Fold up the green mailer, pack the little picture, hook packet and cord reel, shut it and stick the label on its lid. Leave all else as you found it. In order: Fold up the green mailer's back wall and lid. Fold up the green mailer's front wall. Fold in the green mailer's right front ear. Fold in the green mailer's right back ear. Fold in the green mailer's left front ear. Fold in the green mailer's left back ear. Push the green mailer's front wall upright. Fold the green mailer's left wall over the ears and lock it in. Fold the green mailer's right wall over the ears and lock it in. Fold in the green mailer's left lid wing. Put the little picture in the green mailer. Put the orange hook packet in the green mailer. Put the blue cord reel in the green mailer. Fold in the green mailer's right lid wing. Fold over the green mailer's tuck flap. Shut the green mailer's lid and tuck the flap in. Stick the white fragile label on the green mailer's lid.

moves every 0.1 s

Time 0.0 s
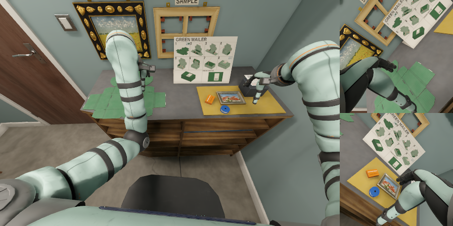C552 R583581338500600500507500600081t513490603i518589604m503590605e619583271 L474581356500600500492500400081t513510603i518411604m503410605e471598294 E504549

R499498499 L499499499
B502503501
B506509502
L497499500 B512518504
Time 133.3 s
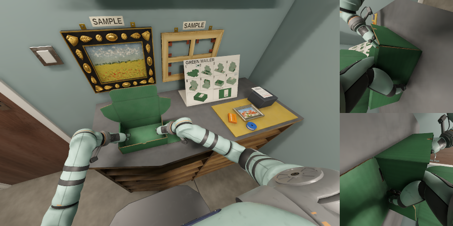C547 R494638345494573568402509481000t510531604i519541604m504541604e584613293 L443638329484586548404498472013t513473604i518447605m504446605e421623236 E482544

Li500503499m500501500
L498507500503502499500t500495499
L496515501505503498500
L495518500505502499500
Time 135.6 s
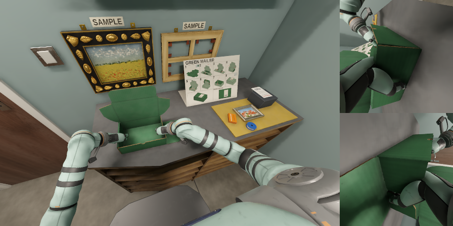C547 R494639345493573568402508481000t509531604i519541604m504542604e584613293 L441638330485584552404499474004t514471604i517455603m504454602e420623236 E482544

R500512499501499499500 L496513501t503467481i499515492e502503494
R500511500 L496515501e503504494
L495516501e503504493
Le503504492
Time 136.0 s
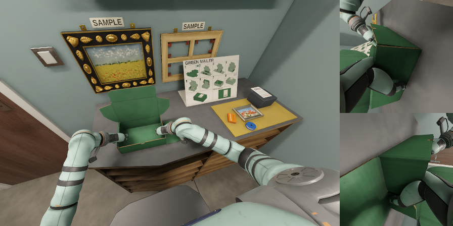C547 R493639346494574567402509480000t508531604i518542604m504542604e583613294 L440639330484585551404498473003t514471604i518455603m504454602e420623237 E482544

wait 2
Lt503472486i498510495m500502499
L495516501t502476489i498508496m499500500
Lt502479491i499506497m499499500
L495517501t502482493i500505499m500499501
Lt502483494i501504499m500499501
Lt502484494i500503499m500499501
R497500502500500500500 L497501502500500500500t502485494
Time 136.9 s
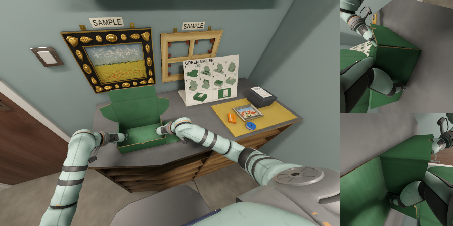C547 R493639346494574567402509481000t508531604i518542604m504542604e582613294 L440639330484585550404498473006t512472604i517455603m504452603e419623237 E482544

Lm500499500
Lt502485495i500507498m500502500
Lm500503499
R501502500
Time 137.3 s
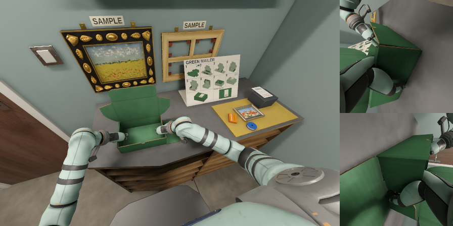C547 R494638345494574566402509481000t510532604i518542604m504542604e584613293 L441638329483586548404497472005t513470604i517453604m503451604e420623237 E482544

Lm500502499
Lt501485495
L499508499503503498500t501488496i500504498m500501500
L498518499506505497500t500490497i500503499m500499500
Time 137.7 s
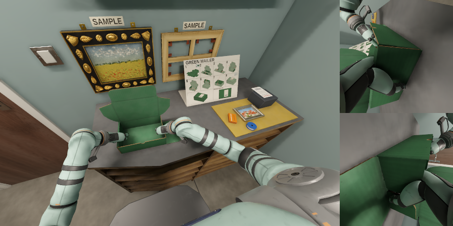C547 R494639345494574567402509481000t510532604i518542604m504542604e584613293 L441638330484585550404498473005t513471604i518454604m503452604e420623236 E482544

Rt504519492 L497522498506504497500t501490497i500501500
L495522498t501489497m500498501
R497500502 L497500502500500500500t502489497i500499500
hold
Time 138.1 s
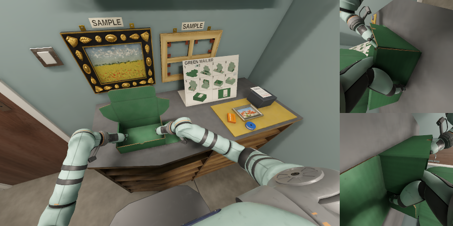C547 R493638345494574567402509481000t510532604i518542604m504543605e582613294 L440638330483587547404496472007t511472605i518453604m503451604e417622238 E482544

Li500502499m500501500
Rt503518493i499491496 Lt501492498
hold
Lt500492498
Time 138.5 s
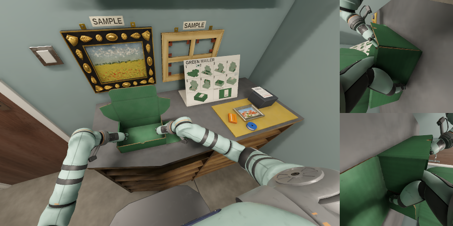C547 R494638345494574567402509481000t510532604i518543604m504543605e584613293 L441638330484586549404498473007t512472605i518453604m503451604e419622236 E482544

Li500502500
Rt502517493 Lt500492498i500501500m500499500
Rt501509497i499496498m500498499 L499504499503502500500t501488497i499504499m500501500
Rt501500500i500501500m500501500 L498508500505503502500t501486495i499505498m500501499
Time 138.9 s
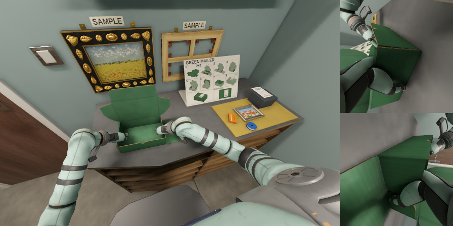C547 R494638345494574567402509481000t510532604i518543604m504543605e584613293 L441638330485585550404498473007t512472605i518453604m503451604e419623236 E482544

R499498500t500499500 L498509500505503503500
R498497500t500499500i500502500m500502500 L498509500t502486495
R492497498t500498500i500502500m500502500
R484496495t500497500i500504500m500503500
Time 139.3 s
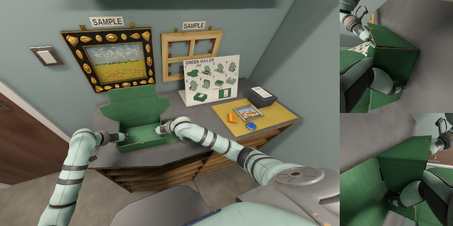C547 R492638345494574567402509481004t510529605i518545604m504545605e582613294 L440639330483584551403496474005t512471604i517454604m503452603e419623237 E482544

R485485495t502491500i500510501m500511501
R493467496t503484499i500516501m500516500 L498508500
R498458496t504483499i500514501m500515500
R500458497t502494500i500507501m499507500
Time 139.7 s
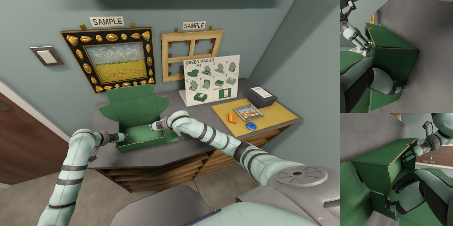C547 R489624343494574567402509480034t513514604i518560605m504560605e579611299 L440639330483584552403496475005t512471604i517453604m503452603e419623237 E482544

R487462498494500502500t501508500i500496500m499496500
R465466499486501506500t500509500i500495500m500496500e464488525
R449477498481501508500t500507500i500494500m500495500e452491521
R443490496480501508500t499505500i500495500m500495500e451494513
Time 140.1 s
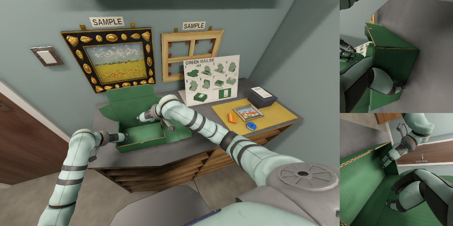C547 R473612341487586550402496481021t513522604i518555605m504556605e566606308 L440639330483584552403496475005t512471604i517453604m503452603e419623236 E482544

R442498495480501509500i500495500e452497506
R443502495480501509500t500503500i500494500m500495500e453497501
R444507495480501509500t500504500i500494500m500495500e457496499
R445512494480500509500t500504500i500494500m500495500e465489503
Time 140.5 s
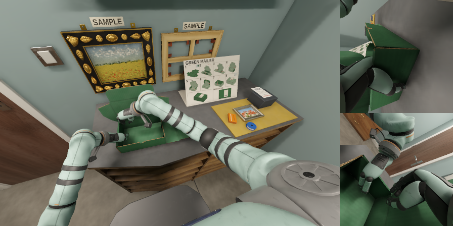C547 R448615338476595521403479486011t513526604i518549606m503550605e546603310 L440639330484584552403496475005t512471604i517453604m503452603e419623236 E482544

R461516497480501509500t500504500i500494500m500495500e482488506
R484517501480502510500t500504500i500494500m500495500e497498501
R498517503485501508500t500504500m500495500e503505496 L499509501504501500500
R502515502t500504500m500495500e504504497 L499510501504502499500
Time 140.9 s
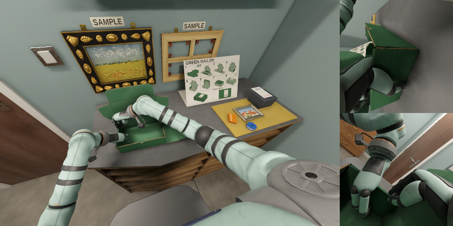C547 R440622337466594498406466494001t513530604i518543606m503544605e541601311 L440639330484584552403497475005t512471604i517453604m503452603e419623236 E482544

R501511501t500504500e504501500 L499510501504502498500
R500510501t500504500e503500501 L499511501503502498500
R500511501t500504500e502501501 L499511501503502499500
R500510501t500502500i499496499 L499511501
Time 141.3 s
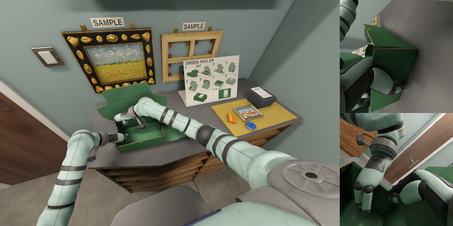C547 R440623337464593498407464495000t513534605i518545606m503542605e542601313 L440639331488584553403500477005t512471604i517454604m503452603e418623237 E482544

Rt500506498i499493498m500498499
Rt501509496i499491496m500497498
Rt501510496i499490496m500496498
Rt500502499i500495498m500499499
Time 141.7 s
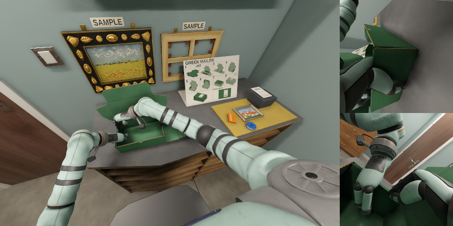C547 R440622337464593498407464495000t513537603i518544606m503541605e542601312 L440639331487584553403500477005t512471604i517454604m503452603e418623237 E482544

hold
hold
R499493501t500501500m501500500 L500510501502498504500t502483494i500506498m500502500
R504478501t500494501i500502500m500507501 L501510502501496508500t504472487i500513494m500505498
R526477503500502497500t500483501i501516501m499515501 L500510502501497506500t506465481i500518491m501508497
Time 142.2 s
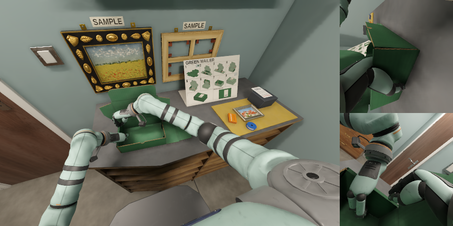C547 R443617337466594498406466495000t513534604i518544606m504544605e544599314 L441639330480584551404493473004t512470604i517454604m503453603e420623237 E482544

R551488505500503495500t500477500i500522500m500523501 L499509501t506465480i500519490m501508496
R563494506500503495500t500480500i499517499m500518500
R565495507500504495500i499513499m501514500
R565496506499504495500
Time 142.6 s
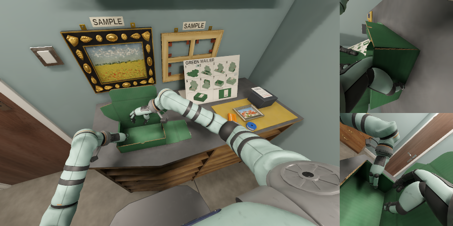C547 R466614339472596500404472500038t513513605i518564605m503564605e566598315 L440639330479583551404493473003t512470604i517454604m504453603e420623237 E482544

R564496506499503494500e554491492
R564495506499503494500e552489489
R564497506499503494500e551486486
R564504507499504494500
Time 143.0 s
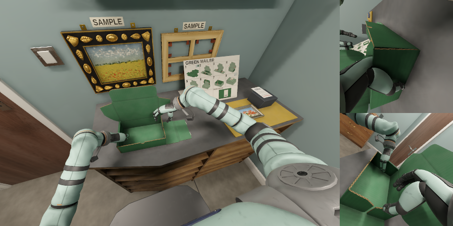C547 R498613342480598501402480506044t512511604i518568605m504568606e589593311 L440639331479583551404493473003t512469604i517454604m504453603e420623237 E482544

R561512508500504494500
R558523509500503494500
R552528509499503495500
R531519506499502496500
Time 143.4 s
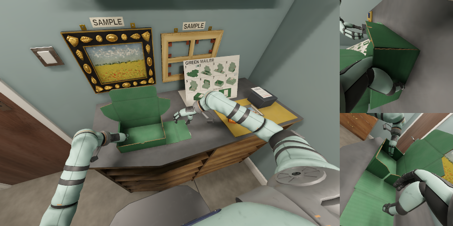C547 R520621345486599501402486511044t512511604i518568605m504568606e605590300 L440639331479583551404493473003t512469604i517454604m504453603e419623237 E482544

R510506502
R500500501
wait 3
R499499500
hold
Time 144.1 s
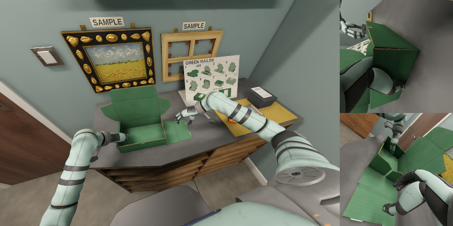C547 R523623346488599501401488511044t512511604i518568605m504568606e607589299 L440639331479583551404493473003t512470604i517454604m504453603e420623237 E482544

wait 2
Rt500498500i499503500m500496498
Rt500491501i498510501m500482490
Rt500484500i496516500m501471474
Rt500481499i496516499m501474466
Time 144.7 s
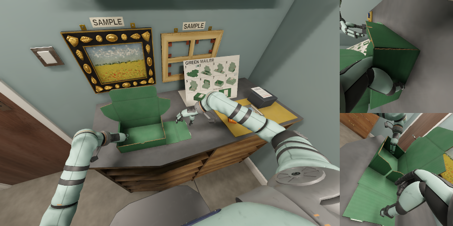C547 R523623346488599501401488511050t512500605i515581606m504545589e607589299 L440639331479583551404493473003t512470604i517454604m504453603e420623237 E482544

Ri497512497m501486471
hold
Rm500500491
Rm500499495
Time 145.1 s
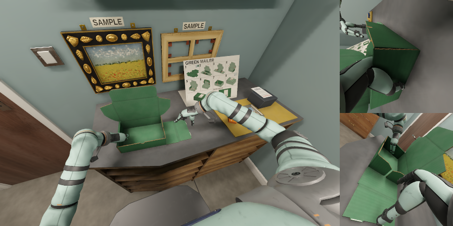C547 R523623346488599501401488511059t512490603i513586605m505537565e607589299 L440639331479583551404493473003t512470604i517454604m504453603e420623237 E482544

Rm500500496
hold
hold
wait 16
R505514502500498501500t500506501i499497500e499511492
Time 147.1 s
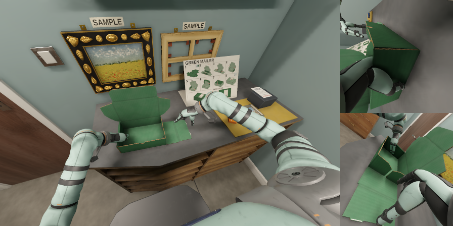C547 R524624346488599501401488511059t512490603i513586605m505537562e607590299 L440639331479583551404493473003t512469604i517454604m504453603e420623237 E482544

R512530504500496501500t500510499i499492497
R512536504501496501500t500513494i499489491
R508534502501496501500t500513488i500491490
R503521500t500511488i501492488
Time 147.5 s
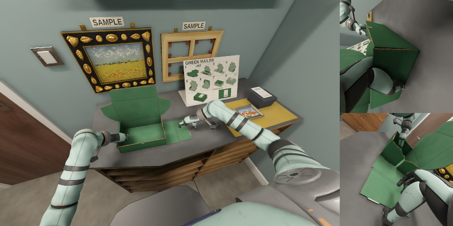C547 R528639347485599501401485505036t513506597i512573597m505537562e605597294 L440639331479583551404493473003t512470604i517454604m504453603e419623237 E482544

Rt501506496i501499499
R499500501500500499500t500509499i501490497m501500498
R499499501t500502498i500498497m501500500
Rt500505499i501493497m500500499
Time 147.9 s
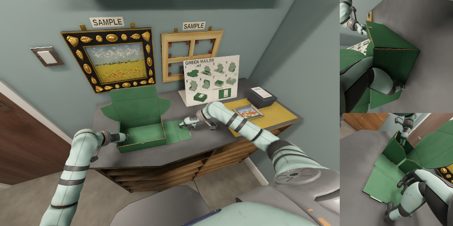C547 R528639347486599501401486504025t513513593i513565594m505537561e605598294 L440639331479583551404493473003t512470604i517454604m504453603e420623237 E482544

Rt501512497i502489496m500500498
Rt500498498i500502499m500500501
Ri499505499
hold
